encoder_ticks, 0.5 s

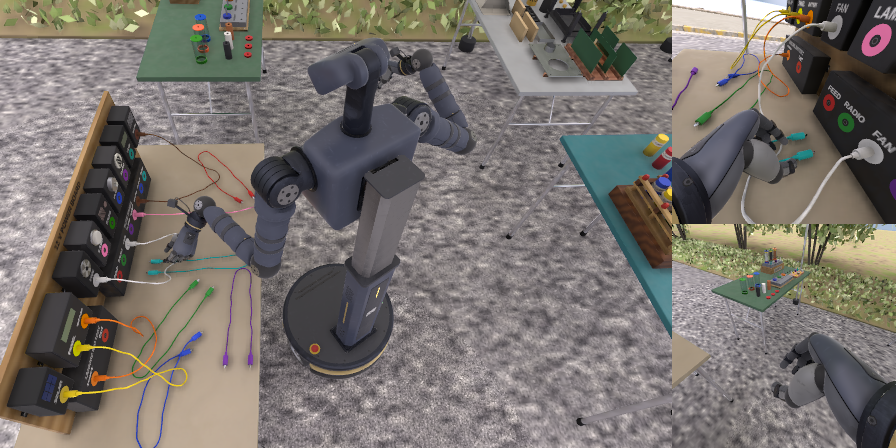R joints -19 51 46 128 74 -80 41, 407 -397 1117, 19 50 -85, 94 -34 0, 13, tips 15 27 124, 16 67 126, 6 43 74, -10 40 66, -22 39 60. L joints -6 12 11 96 -42 -97 151, 345 533 827, 36 61 -71, 86 -50 0, 13, tips 15 -27 124, 15 -67 126, 7 -43 74, -10 -41 66, -21 -39 60. Torso joints 782. Base. Camera -515 529 2057, 43 -37 -82, -59 -80 6
1828,2626,2575,3508,2887,1139,2515,13,15,27,124,16,67,126,6,43,74,-10,40,66,-22,39,60,1979,2185,2175,3146,1567,940,3764,13,15,-27,124,15,-67,126,7,-43,74,-10,-41,66,-21,-39,60,782,0,0,2048

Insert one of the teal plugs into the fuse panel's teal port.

1828,2626,2576,3508,2888,1138,2515,13,15,27,124,16,67,125,6,43,74,-10,40,66,-21,39,60,2024,2214,2182,3033,1589,999,3793,13,15,-26,125,15,-66,126,7,-43,74,-10,-41,65,-21,-39,59,782,0,0,2048
